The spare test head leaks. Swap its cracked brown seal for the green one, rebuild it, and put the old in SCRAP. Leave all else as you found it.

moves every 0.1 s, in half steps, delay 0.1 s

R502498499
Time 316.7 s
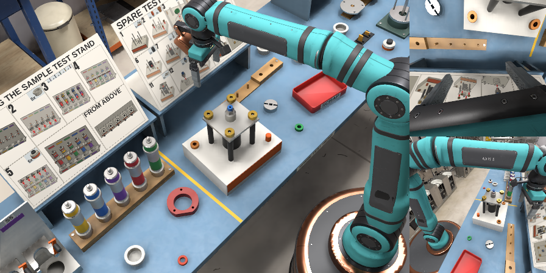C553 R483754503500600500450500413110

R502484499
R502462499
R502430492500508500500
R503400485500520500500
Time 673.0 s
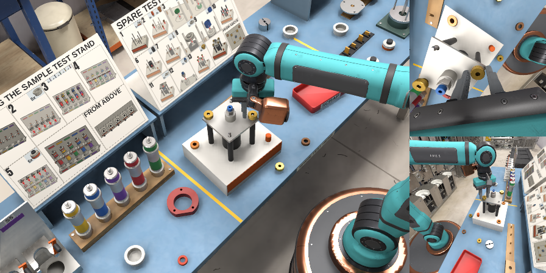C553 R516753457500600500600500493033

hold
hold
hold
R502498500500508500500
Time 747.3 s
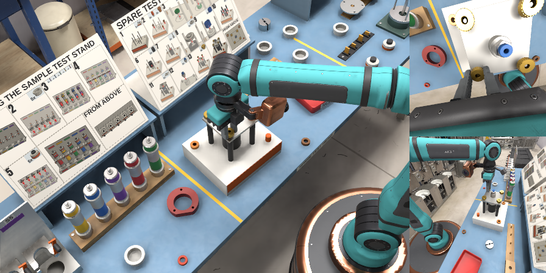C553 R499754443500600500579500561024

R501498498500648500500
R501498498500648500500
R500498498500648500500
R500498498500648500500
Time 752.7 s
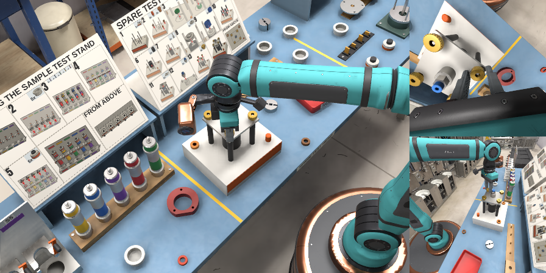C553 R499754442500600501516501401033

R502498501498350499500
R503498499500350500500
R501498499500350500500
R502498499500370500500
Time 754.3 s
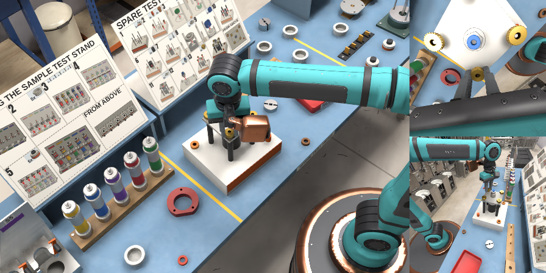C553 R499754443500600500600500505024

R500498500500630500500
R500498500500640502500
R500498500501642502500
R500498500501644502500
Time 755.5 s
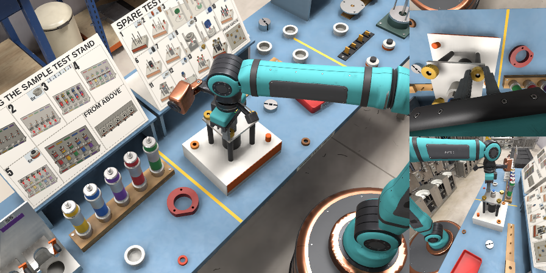C553 R499754442500600499438500422024

R500498500501642499500
R500498500503642499500
R500498500502642501500
R500498500502622500500
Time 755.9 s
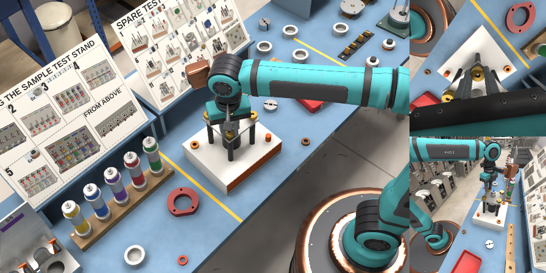C553 R499754442500600500401500489024

R500498500502588500500
R500498500500550500500
hold
R500498500500512500500
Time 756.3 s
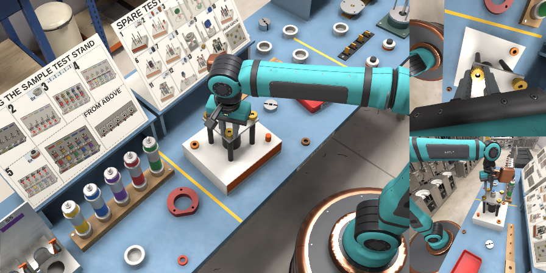C553 R499754443500600500406500534024

hold
hold
hold
R500498500500506500514
hold
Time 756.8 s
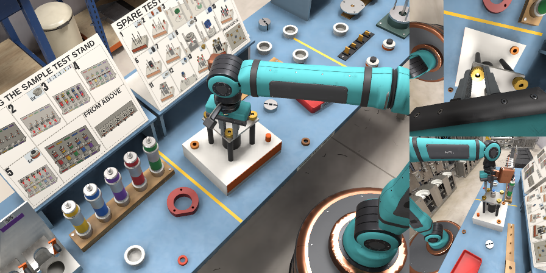C553 R499754443500600500406500535024

hold
hold
R504496499
hold
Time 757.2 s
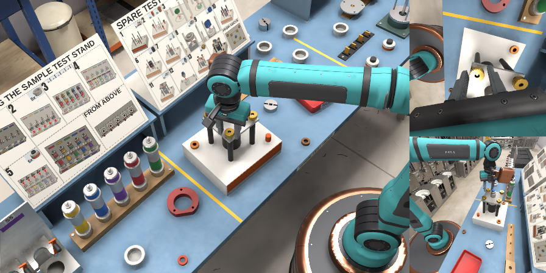C553 R499754443500600500407500537038

hold
hold
R502478499
R505456502
R520426507
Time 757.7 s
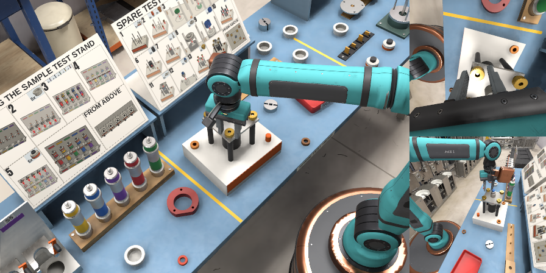C553 R499753443500600500407500538038

R538412515
R570428524500498500500
R596458535
R616498542500496500500
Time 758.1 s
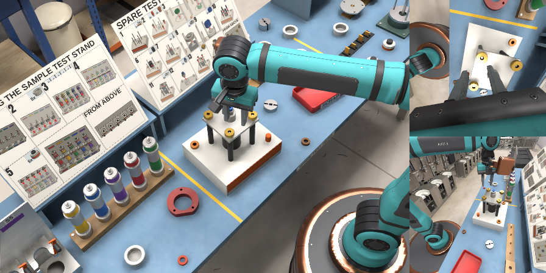C553 R506741445500600500407500537038

R624524548500496500500
R625538549500496500500
R626544548
R624548547502496499500
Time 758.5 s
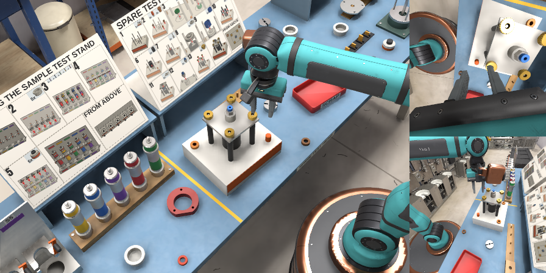C553 R525744453500600499406500535038

R623554547
R618564545502496499500
R611576542
R598590537502498499500
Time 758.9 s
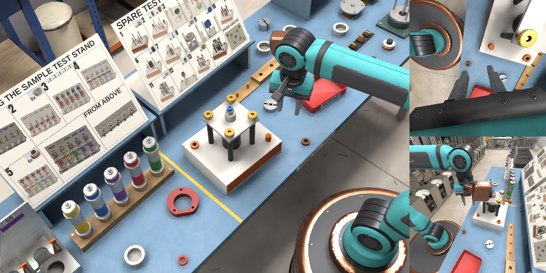C553 R544753460499600499406500534038

R585604531
R566618526
R549630518502498499500
R531634511
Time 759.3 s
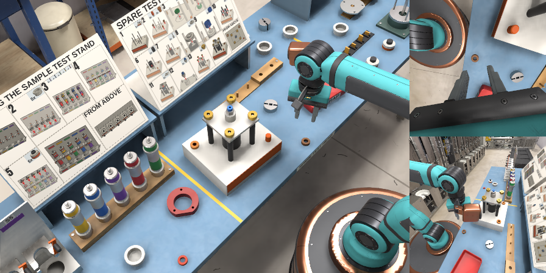C553 R557770465499600499406500533038

R518632506
R508612503
R504586500
R502550499
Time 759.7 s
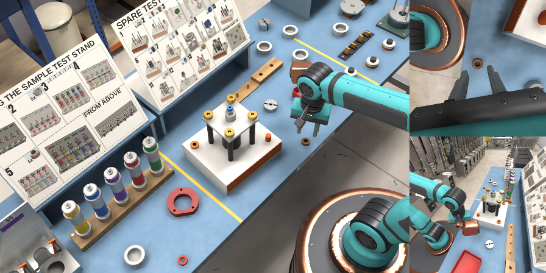C553 R560791467500600499405500532038

hold
hold
R502500499
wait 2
R502510499
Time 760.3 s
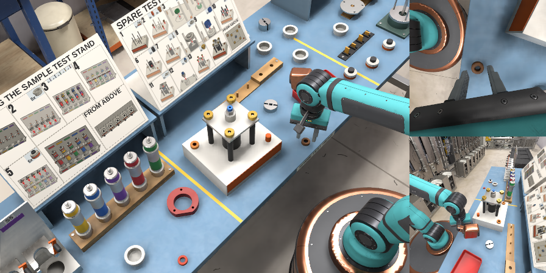C553 R560795467500600500405500532038

R502520499
R502526499
R500526500
R500518500
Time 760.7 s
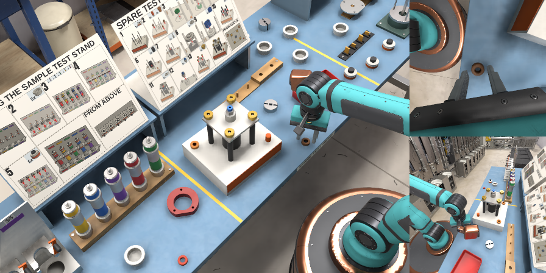C553 R560798467500600500405500532038

hold
hold
R502498499500500500462
hold
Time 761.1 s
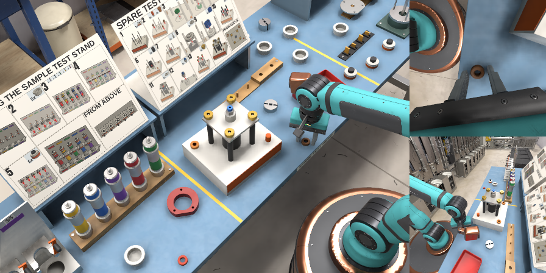C553 R560800467500600500405500532038

hold
hold
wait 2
R502480499
R503458503
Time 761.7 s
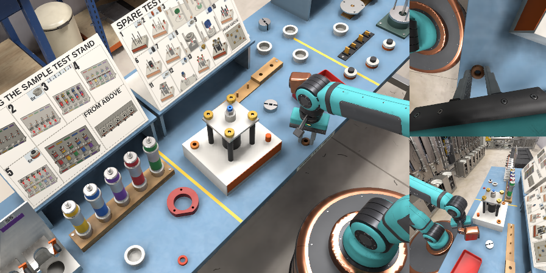C553 R560800467500600500405500532026

R507428521
R514410544
R524416574
R532432599
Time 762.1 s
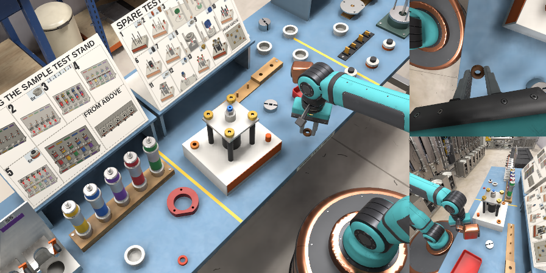C553 R561789471499600500405499532026

R538450616
R541460624
R542466628
R542468630
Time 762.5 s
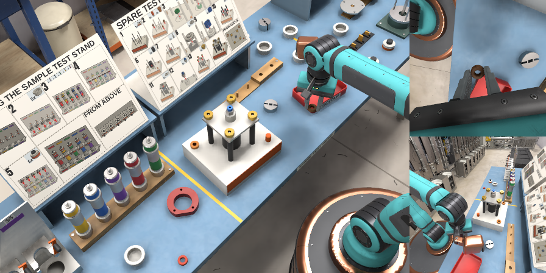C553 R567781489499600499405499532026

R542472630
R543480627
R538506612
R532534593
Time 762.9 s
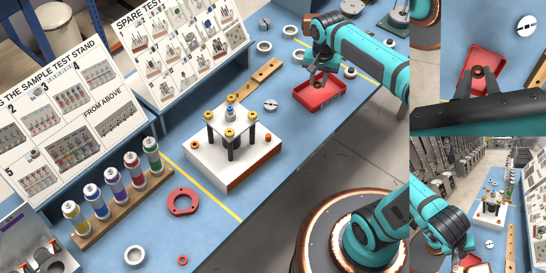C553 R573777509499600499405500532026

R521552561
R512556534
R505540513
hold
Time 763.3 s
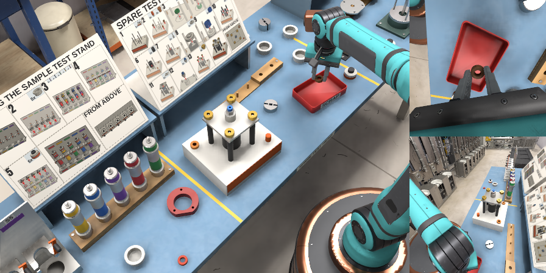C553 R576785519500600499405500532026

hold
hold
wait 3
R501518497
R501538497
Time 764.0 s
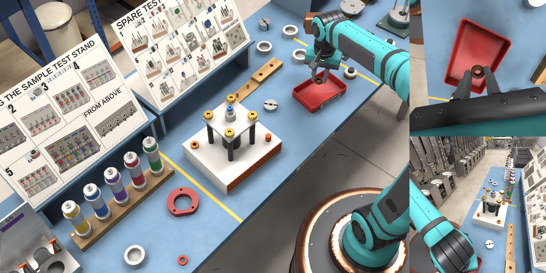C553 R576786520500600500405500532026

R501556497
R501562497
R501552497
R501540497
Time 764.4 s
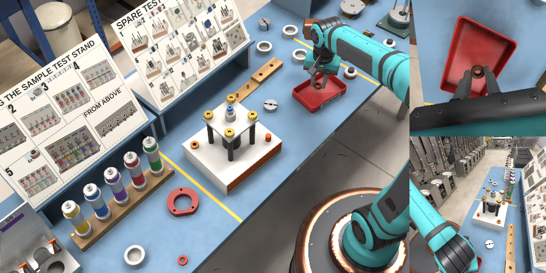C553 R576794520500600500405500532026

R502522499
hold
hold
R499500498
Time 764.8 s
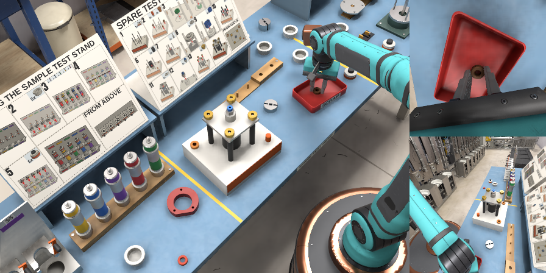C553 R577799520500600500405500532026

hold
hold
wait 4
R499498498500500500514
R499498498500500500512
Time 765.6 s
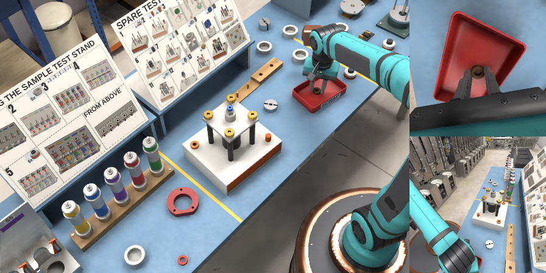C553 R576800520500600500405500532027

hold
R501498497
R501488497
R501472497
R501442497
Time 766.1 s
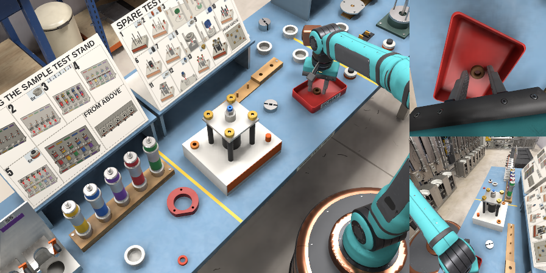C553 R576799520500600500405500532038

R501410497
R501380497502500499522
R501364497
R501368497
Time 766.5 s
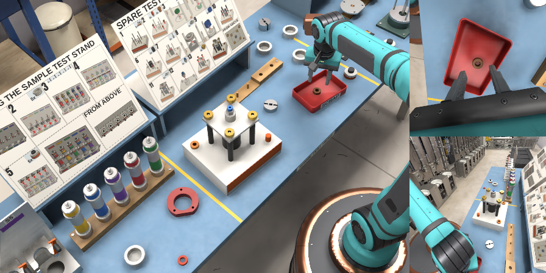C553 R576785520500600500405500532057

R499390498
R501422497
hold
R501480497
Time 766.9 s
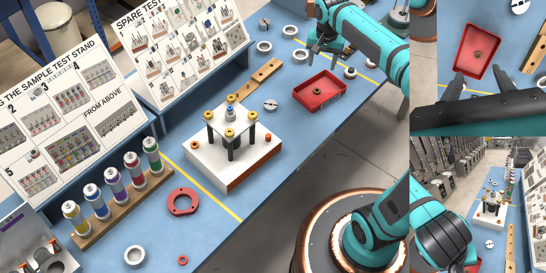C553 R576768520500600501405500532060

hold
hold
hold
hold
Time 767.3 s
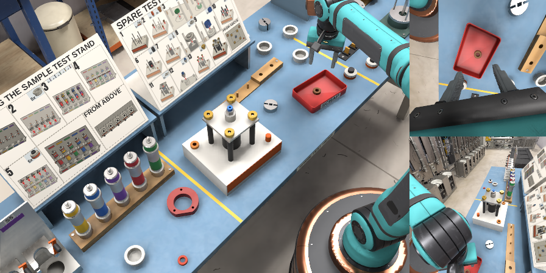C553 R576767519500600500405500532060

hold
hold
hold
hold
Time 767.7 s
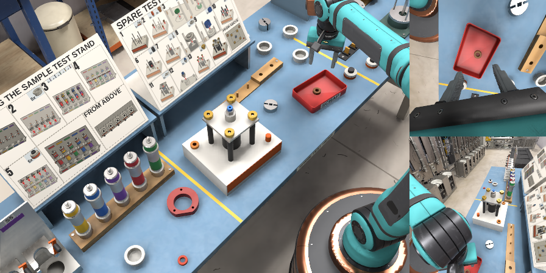C553 R576767520500600500405500532060

hold
hold
hold
hold
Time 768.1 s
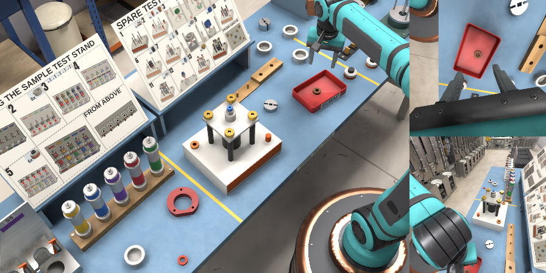C553 R576767520500600500405500532060

done
